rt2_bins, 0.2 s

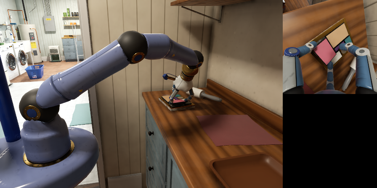R 666 104 56, 9 52 -85, 92 28 26, 71, tips 0 -47 147, 31 18 145, -40 25 147. Base. Camera 102 -636 409, 41 84 -34, 90 -44 -2

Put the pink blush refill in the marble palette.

0 129 130 127 128 128 128 156 128 128 128 128 128 128 128 128 128 128 128 128
